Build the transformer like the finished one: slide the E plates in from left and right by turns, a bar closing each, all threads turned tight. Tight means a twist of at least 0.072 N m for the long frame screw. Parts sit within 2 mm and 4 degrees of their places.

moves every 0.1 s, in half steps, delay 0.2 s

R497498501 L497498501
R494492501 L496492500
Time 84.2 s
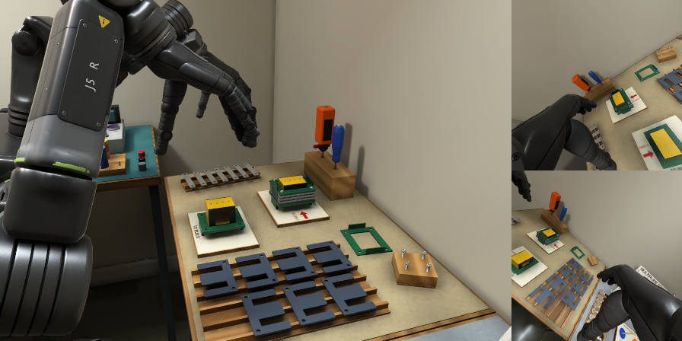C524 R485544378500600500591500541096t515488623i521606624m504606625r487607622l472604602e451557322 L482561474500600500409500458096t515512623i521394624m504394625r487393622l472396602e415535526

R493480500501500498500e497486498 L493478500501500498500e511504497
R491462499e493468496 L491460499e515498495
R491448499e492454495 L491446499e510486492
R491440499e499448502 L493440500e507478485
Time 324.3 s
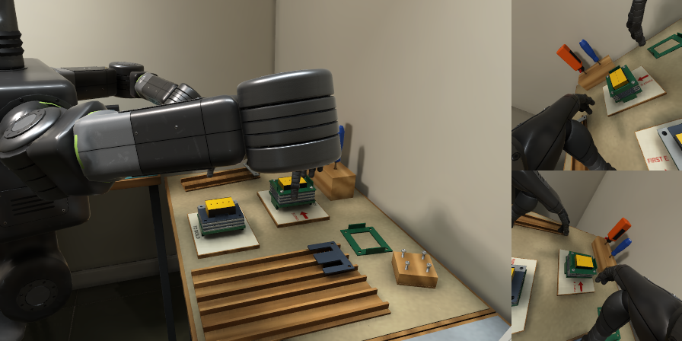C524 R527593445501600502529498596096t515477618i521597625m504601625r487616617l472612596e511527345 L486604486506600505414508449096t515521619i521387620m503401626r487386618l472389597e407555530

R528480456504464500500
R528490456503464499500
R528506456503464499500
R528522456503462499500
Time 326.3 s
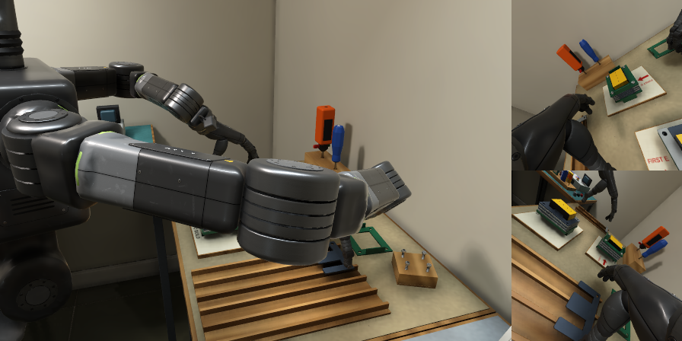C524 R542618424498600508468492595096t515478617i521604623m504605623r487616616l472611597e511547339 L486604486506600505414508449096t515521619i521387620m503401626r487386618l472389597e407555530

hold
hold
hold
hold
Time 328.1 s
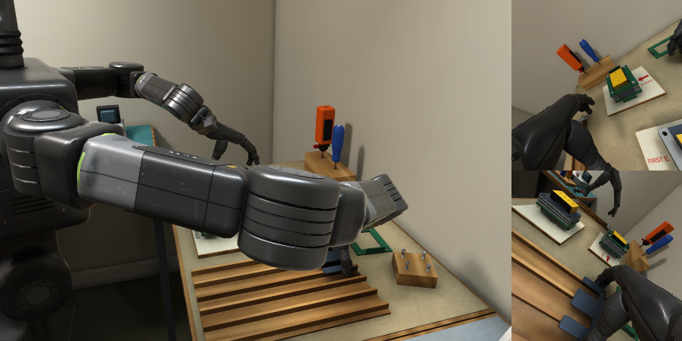C524 R542623424498600508470492595092t516477617i521584625m504584626r487616616l472612597e511550340 L486604486506600505414508449096t515521619i521387620m503401626r487386618l472389597e407555530

Rt498502501
Rm500493499
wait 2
R497490501 L481492512499498502500
R497482501 L464484524499496502500
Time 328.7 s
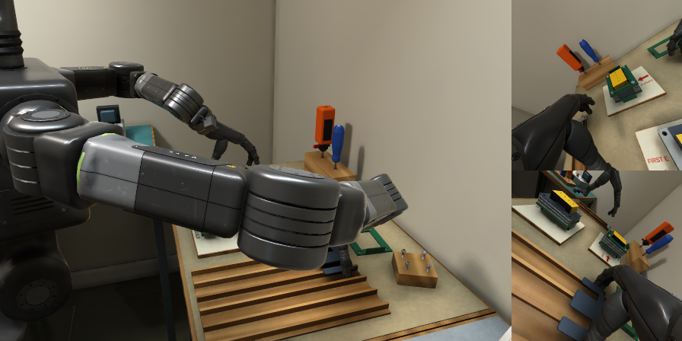C524 R542623424498600508470492595092t516475617i522582625m504582626r487616616l472612597e511550340 L486604486506600505414508449096t515521619i521387620m503401626r487386618l472389597e407555530

R497474501 L444474540496492502500
R496470502 L430468551495490504500
R486466508500494500500e502484501 L422466557495488504500
R473462514500484500500e505482508 L420466556497490505500e416474528
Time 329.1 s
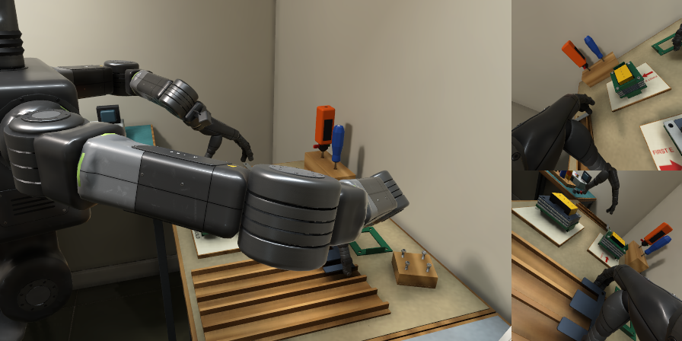C524 R542621424498600508470492595092t516475617i522581625m504581626r487616616l472612597e511549339 L481601490505600504415506447096t515521619i521387620m503401626r487386618l472389597e401554533

R456450525500474500500 L428470551497490505500e422474522
R447440533500466500500 L440474543497492505500
R437438536500460500500 L462486526
R437440536500460500500 L484492511499498502500
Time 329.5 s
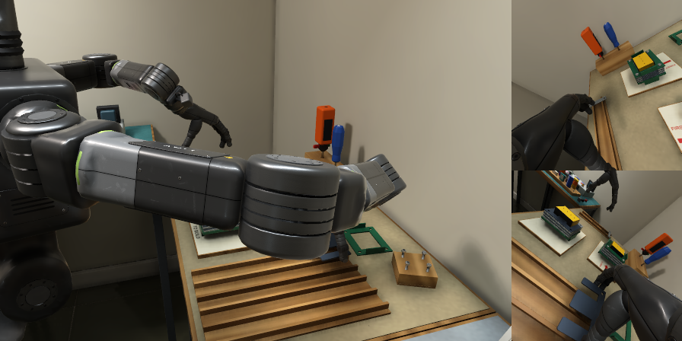C524 R538614426497600508461491592092t516475617i522581625m504581626r487616616l472612597e511546340 L466595501502600501419502441096t515521619i521387620m503401626r487386618l472389597e385550539

R437450536499460502500
R438462534499460502500e513482546
R436476535500458500500e512484548
R434484537500458500500
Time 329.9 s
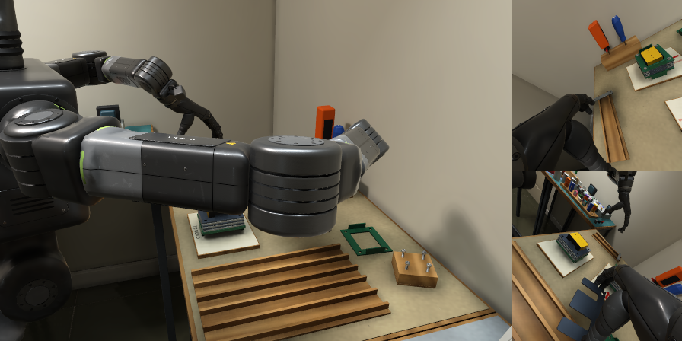C524 R526603433495600507438492578092t516475617i522581625m504581626r487616616l472612597e513543345 L461593504500600500421500439096t515521619i521387620m503401626r487386618l472389597e380549540

R434494537500460500500
R434496537500460500500
R434498537500460500500
R436498535500460500500e506496565
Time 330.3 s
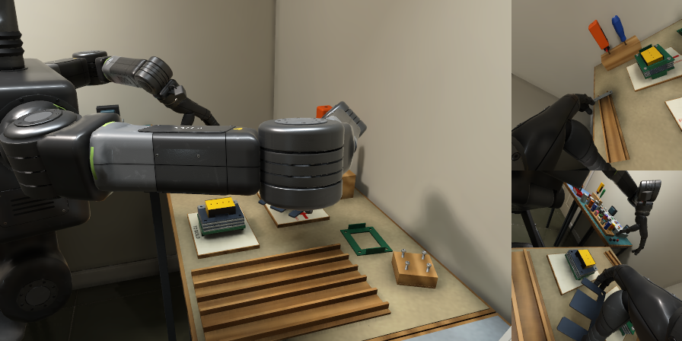C524 R513600440493600505419492558092t516475617i522581625m504581626r487616616l472612597e515541355 L461593504500600500421500439096t515521619i521387620m503401626r487386618l472389597e380549540

R437498536500460500500e504496566
R437496536500460500500e501496567
R436496535500460500500e499502570
R436496535500460500500e495498572
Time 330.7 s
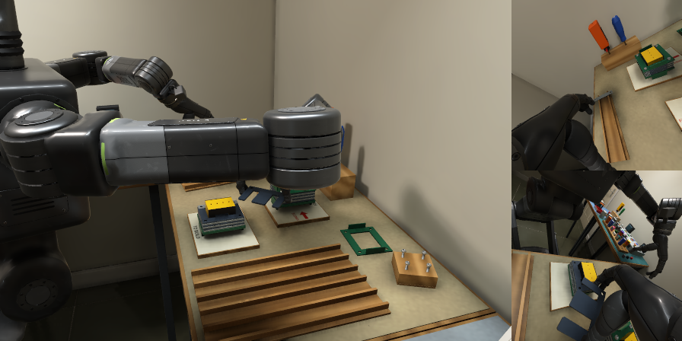C524 R501600447492600503406492534092t516475617i522581625m504581626r487616616l472612597e517541367 L461593504500600500421500439096t515521619i521387620m503401626r487386618l472389597e380549540

R436498535500460500500
R436498535500460500500
R436498535500460500500
R437498536500460500500e480502582
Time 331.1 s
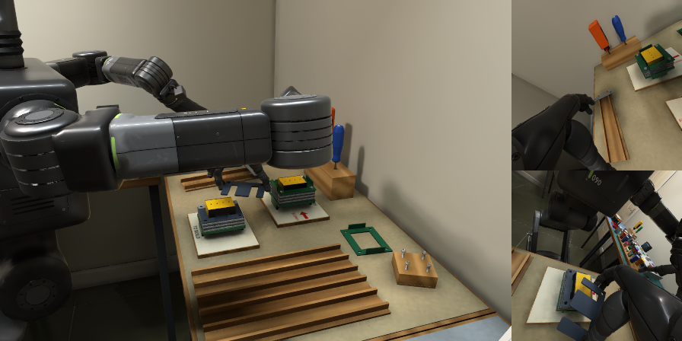C524 R489600455492600501401492507092t516475617i522581625m504581626r487616616l472612597e516541381 L461593504500600500421500439096t515521619i521387620m503401626r487386618l472389597e380549540

R441498534500464500500e477498575
R446502530500466500500e475500569
R459514519500476500500
R478528510500486500500
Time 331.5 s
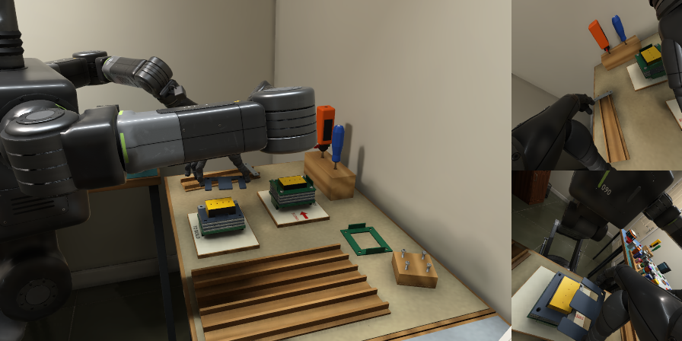C524 R477601462492600498402492480092t516475617i522581625m504581626r487616616l472612597e512541397 L461594504500600500421500439096t515521619i521387620m503401626r487386618l472389597e380549540

R492524502502494501500
R498512499
R498502499
R498498499501500498500
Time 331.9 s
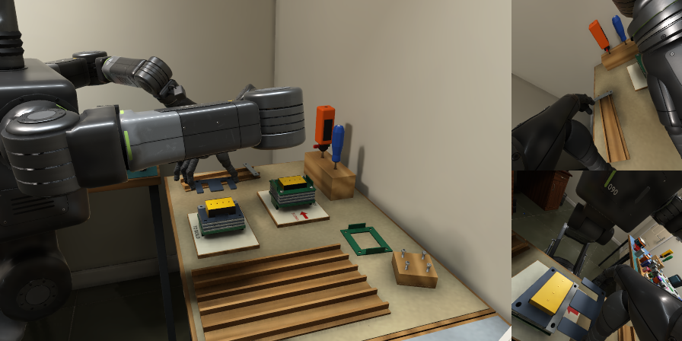C524 R471605465492600497406491468092t516475617i522581625m504581626r487616616l472612597e510544404 L461594504500600500421500439096t515521619i521387620m503401626r487386618l472389597e380549540

hold
R499496497
hold
hold
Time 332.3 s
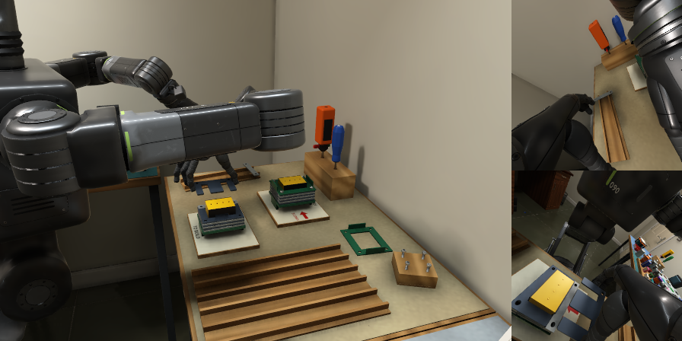C524 R471605465492600498406492468092t516475617i522581625m504581626r487616616l472612597e510544404 L461593504500600500421500439096t515521619i521387620m503401626r487386618l472389597e380549540

hold
hold
hold
R500498496 L500498496
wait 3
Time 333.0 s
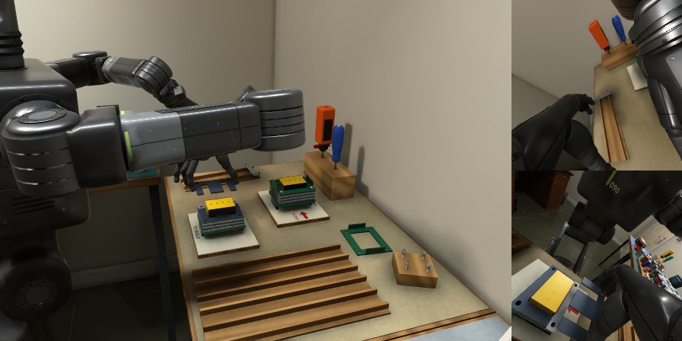C524 R471605465492600498406492468092t516475617i522581625m504581626r487616616l472612597e510544404 L461594504500600500421500439096t515521619i521387620m503401626r487386618l472389597e380549540

R499516497498500499500
R498536499497500498500
R499542494497500498500e495516511
R499530490
R502514485499500497500 L499496497
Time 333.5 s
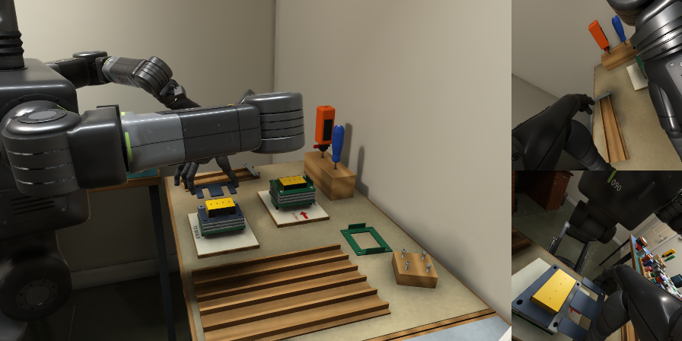C524 R471609465492600497406492468092t516475617i522581625m504581626r487616616l472612597e509546404 L461594504500600500421500439096t515521619i521387620m503401626r487386618l472389597e380549540

R504504479
R507498474
R509496470502500501500
R511496471
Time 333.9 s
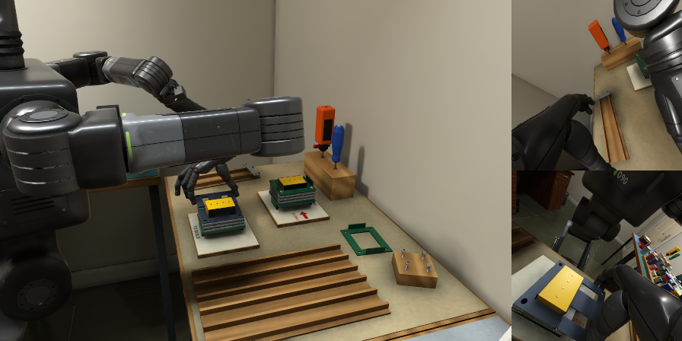C524 R471613462494600496405493468092t516475617i522581625m504581626r487616616l472612597e510547404 L461593504500600500421500439096t515521619i521387620m503401626r487386618l472389597e380549540

R508496476
R504498486
R501498494
hold
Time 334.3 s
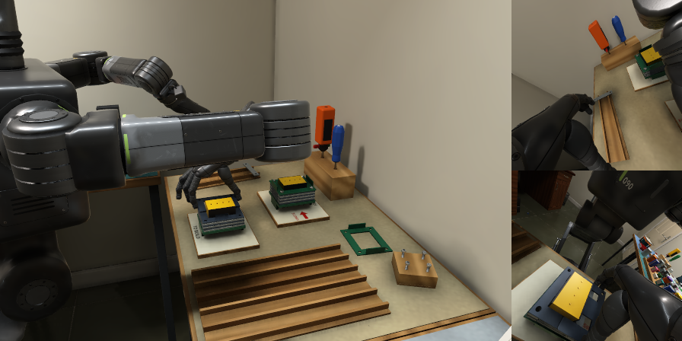C524 R473613458493600497406493468091t515475617i522581625m504581626r487616616l472612597e512547398 L461593504500600500421500439096t515521619i521387620m503401626r487386618l472389597e380549540

hold
Rt500501500i500512500m500513501l500501500
Ri500514499m500514501
Ri499514499m501514500
Ri500508499m500511499
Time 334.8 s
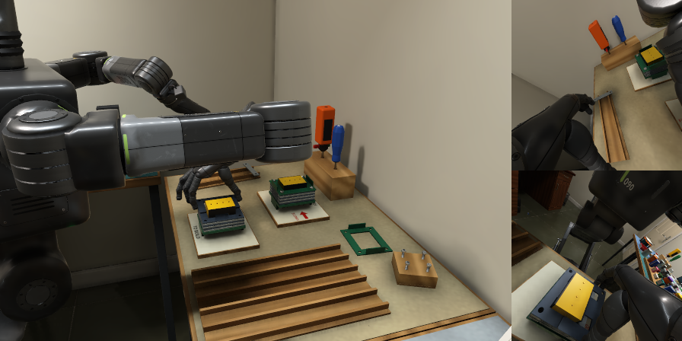C524 R474613457493600496406493468096t515475617i522587626m504587627r487616616l472612596e512547398 L461593504500600500421500439096t515521619i521387620m503401626r487386618l472389597e380549540

Ri500501500m500504499
Ri501497501m499500500
hold
Rm500498500
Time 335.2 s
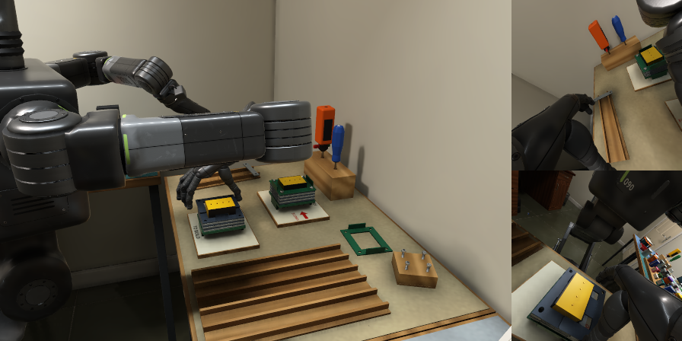C524 R474613457493600496406493468096t515476617i521596625m504599626r487616616l472613596e512547398 L461593504500600500421500439096t515521619i521387620m503401626r487386618l472389597e380549540

Rt500499500i500499500
hold
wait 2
R497496519502502497500
R495492542505502492500
